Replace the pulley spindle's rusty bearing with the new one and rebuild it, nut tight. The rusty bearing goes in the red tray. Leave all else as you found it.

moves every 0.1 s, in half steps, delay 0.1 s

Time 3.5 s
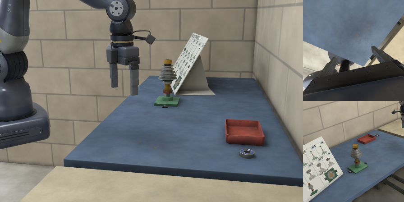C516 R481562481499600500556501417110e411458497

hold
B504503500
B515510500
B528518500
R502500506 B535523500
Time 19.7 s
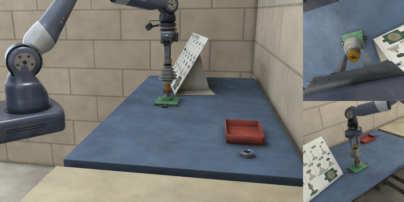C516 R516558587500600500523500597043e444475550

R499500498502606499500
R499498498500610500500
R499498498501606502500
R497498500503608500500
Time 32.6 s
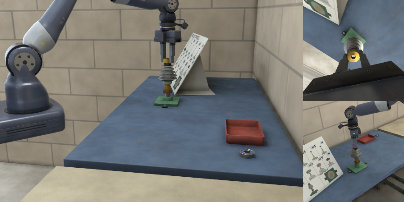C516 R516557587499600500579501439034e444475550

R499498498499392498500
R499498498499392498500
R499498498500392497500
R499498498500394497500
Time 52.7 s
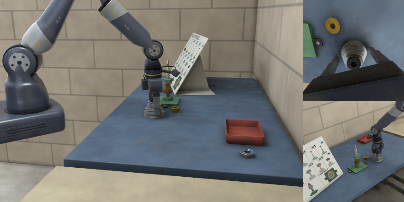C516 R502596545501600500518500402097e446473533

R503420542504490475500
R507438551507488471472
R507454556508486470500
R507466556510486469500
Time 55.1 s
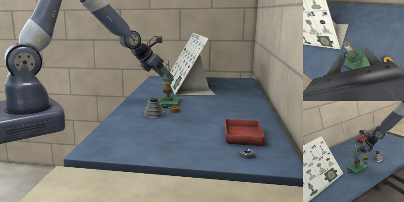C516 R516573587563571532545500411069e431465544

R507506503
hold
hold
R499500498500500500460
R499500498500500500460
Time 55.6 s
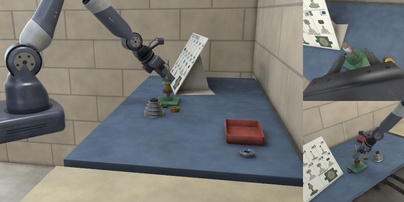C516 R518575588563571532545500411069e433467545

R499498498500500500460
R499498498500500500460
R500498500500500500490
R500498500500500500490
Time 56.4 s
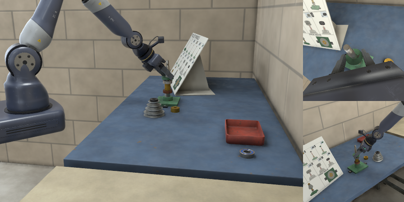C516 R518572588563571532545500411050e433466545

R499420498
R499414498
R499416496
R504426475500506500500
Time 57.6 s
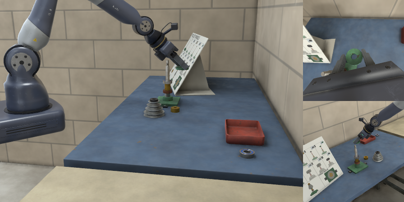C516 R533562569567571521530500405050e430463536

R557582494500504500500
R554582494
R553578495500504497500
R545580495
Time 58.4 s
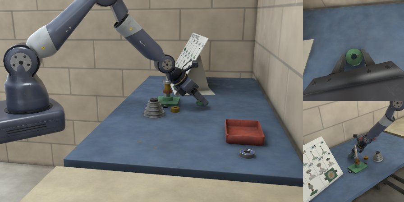C516 R552596567568571518526500403050e460488541

R500520500
R497510500
hold
hold
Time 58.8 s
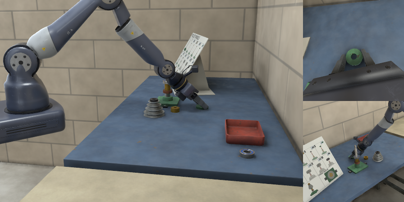C516 R552600567568571518526500403050e462491542

R497500500500500500518
hold
hold
hold
R497498500
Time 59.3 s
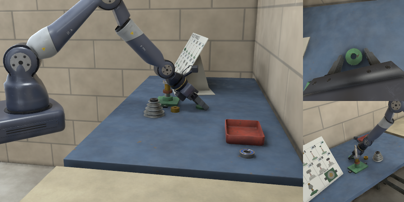C516 R552600566568571518526500403068e462491542

R488486496
R471472493500500500488
R450454488
R431442485
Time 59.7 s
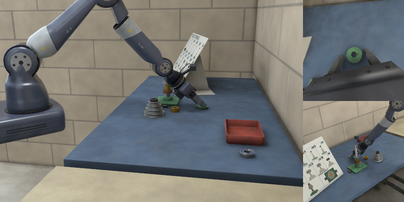C516 R549597566568571518526500403064e459488541

R420438483
R415440484500498500500
R411438484
R411438484500498500500
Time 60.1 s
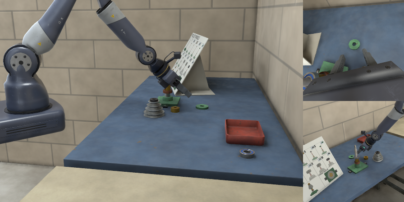C516 R533584563568571519526500404056e446473538

R412440496500496500500
R417444514500492500500
R435454550500484500500
R460472582500480503500
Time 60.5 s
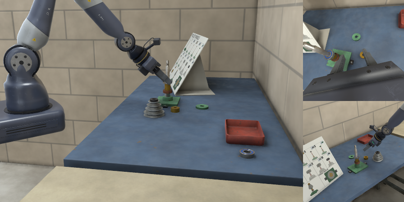C516 R513571562568570521530500405056e426461535

R490496597500480503500
R513516596500482500500
R529534570500490500500
R538542547500496500500
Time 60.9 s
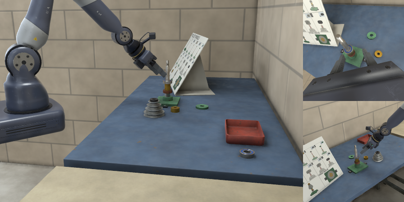C516 R510570581564571530543500410056e425461540

R533536526
R520524515
R509510506502500499500
hold
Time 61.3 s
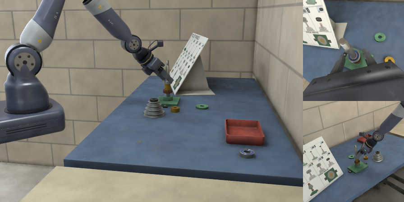C516 R517578588563571531545500411056e435468546

hold
R499500498
hold
hold
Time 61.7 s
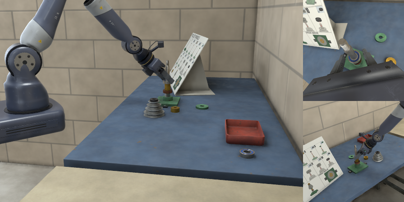C516 R518578588563571532545500411056e435468546

R499498498500500500460
R499498498500500500460
R499498498500500500460
R499500498500500500460
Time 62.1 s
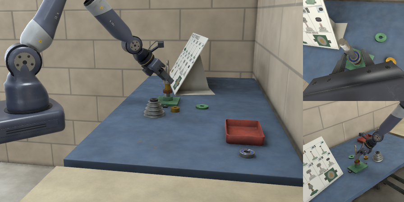C516 R518578588563571532545500411044e435468546

R500500500500500500490
R500500500500500500490
R499498498500500500490
R499486498
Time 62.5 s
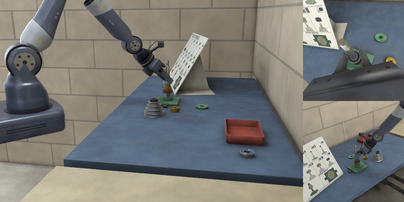C516 R518578588563571532545500411039e435468546

R499470498
R499452498
R499438498
R499430498500500500500
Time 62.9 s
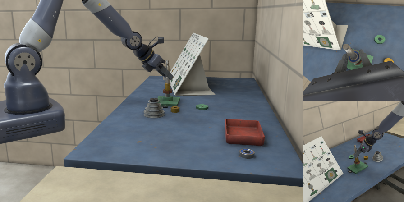C516 R518574588563571532545500411039e432465544

R499426498
R500426500
R498428504
R492434527500494500500
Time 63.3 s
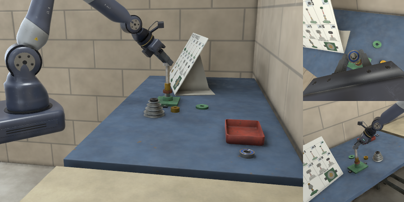C516 R518559588563571532545500411039e423460540

R486446554500488500500
R483484577500484500500
R481522591502482499500
R481558581502484499500
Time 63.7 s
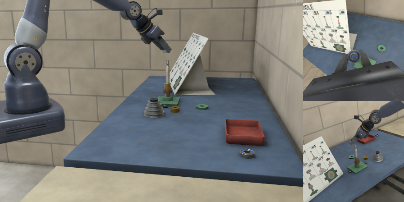C516 R516546596561571535550500413039e419459540

R484580565502488499500
R487594551500492500500
R488598542500492500500
R490598541500492500500
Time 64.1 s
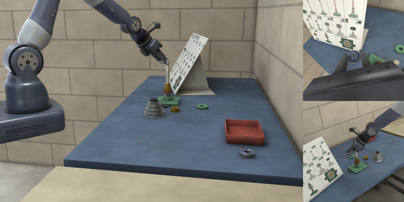C516 R512563614557571542559500419039e427465551

R490596538500492500500
R490596534500494500500
R492592527502496499500
R494572516502498499500
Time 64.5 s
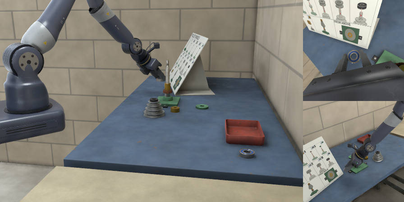C516 R510585623554571545564500423039e438477562

R495554506
R497536500
R499522498
hold
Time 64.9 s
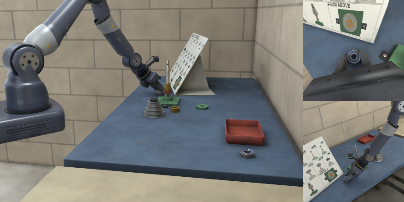C516 R509599625554571546565500424039e443485568

R499502498
hold
hold
R498502497500500500517
hold
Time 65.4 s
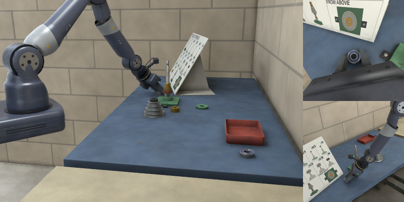C516 R509600625554570546565500424039e444486569

hold
hold
R500500500
hold
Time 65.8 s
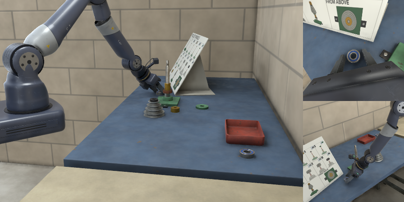C516 R509600625554570546564500424055e444486569

R495492496
R486480488
R478460472
R466444455500502500500
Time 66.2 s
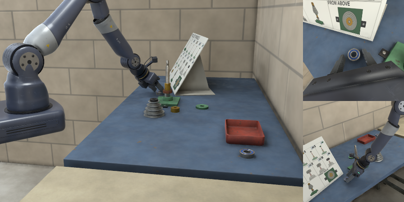C516 R507597623554570546565500424056e443484568

R460434443500504500486
R457434435500504500500
R464434428498506501500
R474438421498510501500
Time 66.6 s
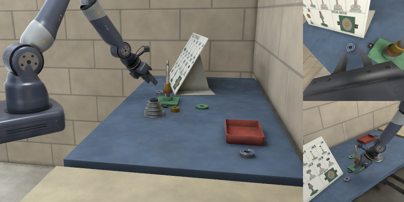C516 R500585613555570545563500422042e433471558

R497448415500514500500
R527464410500518500500
R552484417500522500500
R569508435500520500500
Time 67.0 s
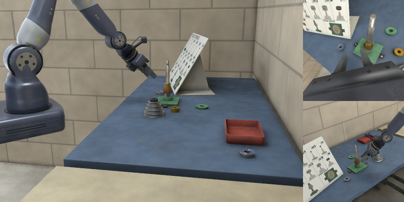C516 R501573593560571537553500415042e424462545

R573528461500514500500
R564542490500508500500
R546540507
R528528509
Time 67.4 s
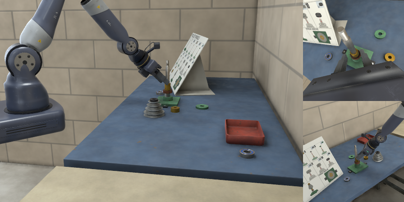C516 R515580587563571532545500411042e434467545

R515516507
hold
hold
R499498498
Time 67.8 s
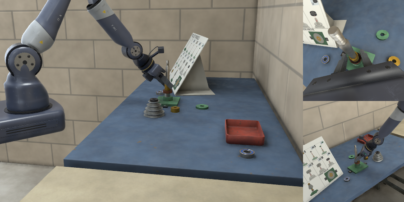C516 R518583588563571532545500411042e439471548

hold
R499498498500500500460
R499498498500500500460
R500498500500500500462
hold
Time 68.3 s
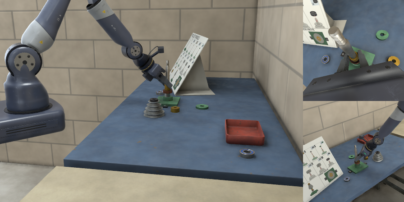C516 R518583588563571532545500411026e439471548

hold
hold
R499490498
R499472498
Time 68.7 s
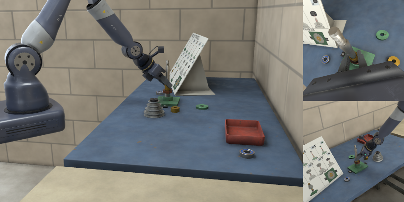C516 R518583588563571532545500411025e439471548

R499448498
R499426498
R499414498
R499410498
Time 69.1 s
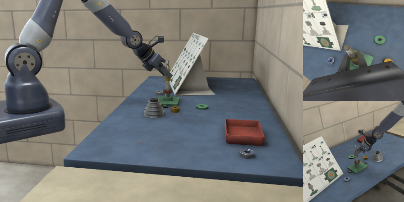C516 R518570588563571532545500411025e432466544

R499412498
R499412498
R504420485500504500500
R510430459500508500500
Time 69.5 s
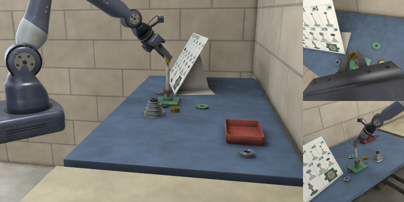C516 R518551588563571532545500411025e421459539

R518456431500514500500
R523492411500518500500
R525522402500520500500
R525538402500520500500
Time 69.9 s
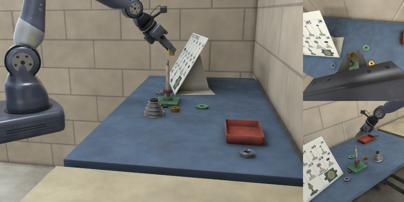C516 R522545572566571525535500406025e416457533

R524552408500520500500
R524560415500518500500
R522568419499518498500
R518568421499518498500
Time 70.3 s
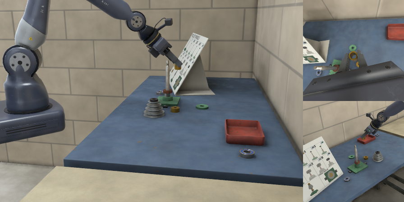C516 R527557553569571515521500402025e423459531

R518570421500516500500
R520570420500516500500
R520568420500516500500
R519570419500516500500
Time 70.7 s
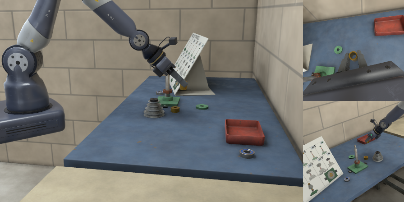C516 R531573536570571506508500400025e435465528

R516570425500514500500
R513574435499512498500
R510568454499508498500
R506556477500506500500
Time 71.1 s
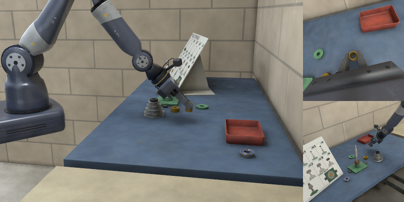C516 R535589521571571499499500400025e448474522

R500540493
R497526500
R498516501
hold
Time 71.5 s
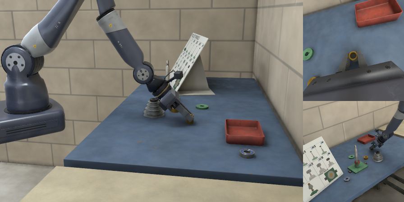C516 R536598519571571498497500400025e455480521

hold
R498502501500500500517
hold
hold
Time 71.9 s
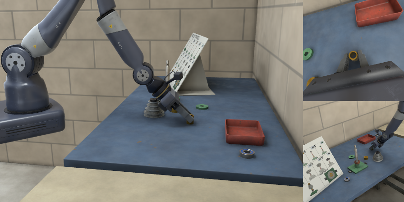C516 R536598519571570498497500400034e455481521

hold
R497496500
R490482502
R480466507500498500514
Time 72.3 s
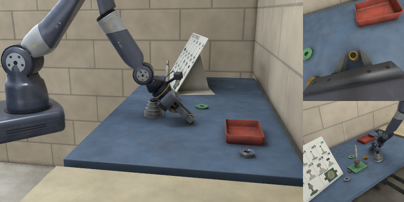C516 R535598519571571498497500400042e455481521

R468450527500494500500
R459444550500490500500
R458456576500484500500
R462474592500480500500
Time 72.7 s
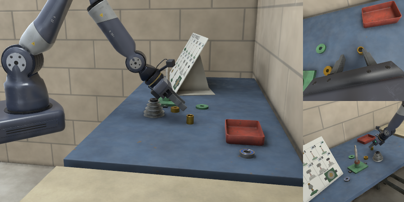C516 R528587528571570502503500400056e446472524

R465480600500478500500
R463482604500476500500
R463484604501476502500
R464484603501476502500
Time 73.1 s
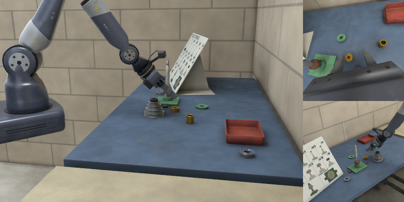C516 R520583550570571514519500402056e439468532

R463484604500476500500
R463486604500476500500
R474496603500476500500
R490508597502480499500
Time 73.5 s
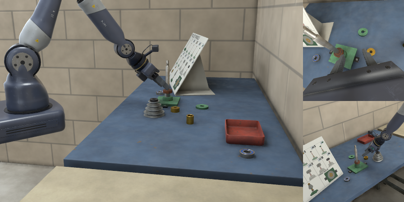C516 R513580569566571524535500406056e434465539

R509526576503486500500
R525536550501492502500
R528534529500496500500
R520524515
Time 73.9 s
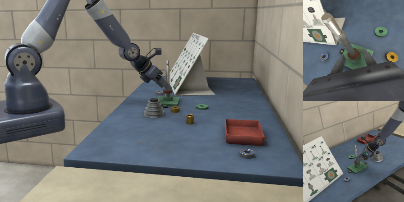C516 R516586587563571532545500411056e439470547

R511512505
hold
hold
hold
R499498498500500500460
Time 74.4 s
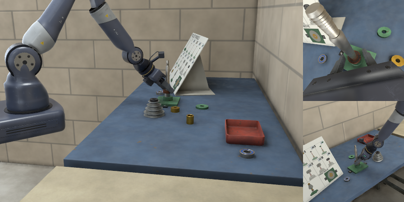C516 R518589588563571532545500411056e442474549

R499498498500500500460
R499498498500500500460
R499498498500500500460
R499498498500500500490
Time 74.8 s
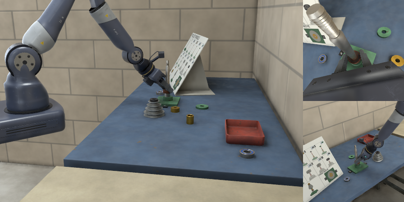C516 R518588588563571532545500411039e442474549

R499498498500500500490
R499492498500500500490
R499478498
R499458498
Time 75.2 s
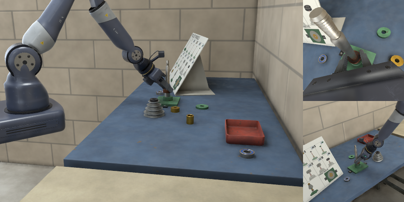C516 R518587588563571532545500411039e442473549

R499438498
R499426498
R499422498
R499422498
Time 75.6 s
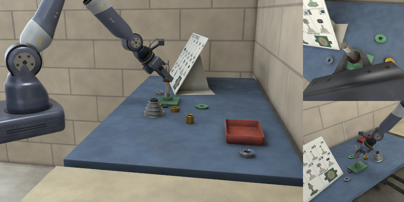C516 R518574588563571532545500411039e434467545

R499422498
R499422498
R499422498
R507432485500504500500
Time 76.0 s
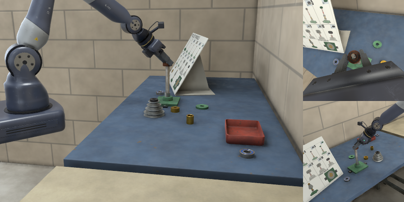C516 R518559588563571532545500411039e424461540

R521450461500510500500
R536476436502514499500
R544506420500518500500
R547526414499518498500
